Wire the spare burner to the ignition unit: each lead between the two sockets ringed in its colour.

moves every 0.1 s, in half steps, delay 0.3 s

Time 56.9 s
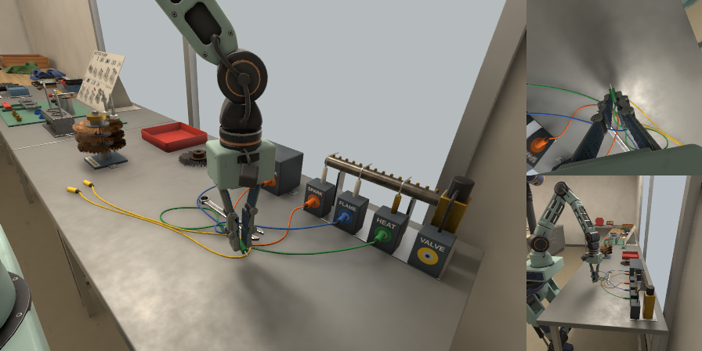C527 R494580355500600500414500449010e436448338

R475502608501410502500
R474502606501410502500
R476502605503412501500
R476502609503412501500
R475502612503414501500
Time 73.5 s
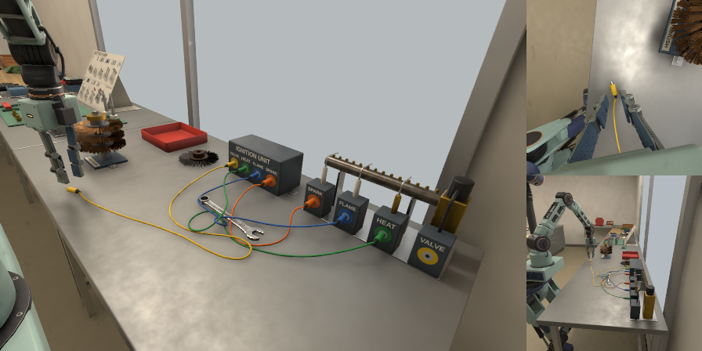C527 R384581408500600500532500595028e411456346

R500538500
R501522497
hold
R500500500
hold
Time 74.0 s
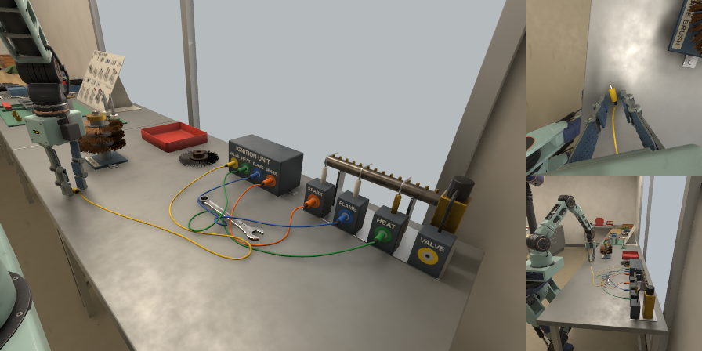C527 R384590408500600500531500595028e410460350

R500500500500500500472
hold
hold
hold
hold
hold
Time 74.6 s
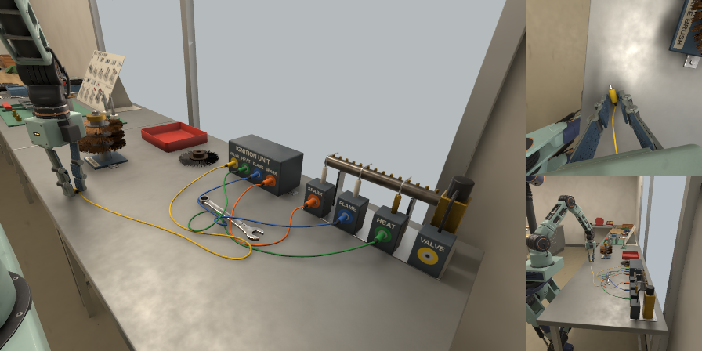C527 R384590408500600500531500595016e410461350

R500496500
R504474498500502500500
R513448495500506500500
R547438482500514500500
R583444468500522500500
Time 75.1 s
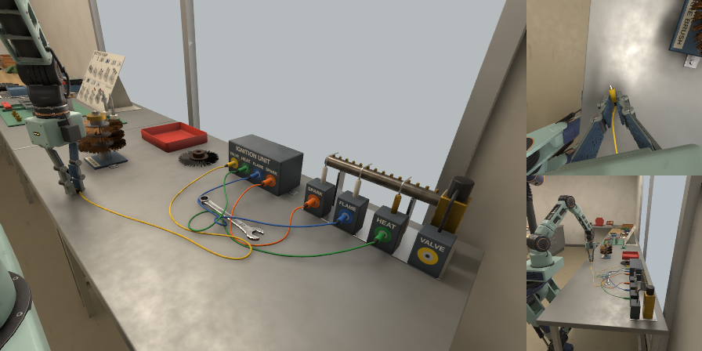C527 R384590408500600500531500595011e410461350

R604466462500526500500
R617488457497530499500
R621500455497532499500
R620500454499534498500e534478466
R617498455499536498500e529482469
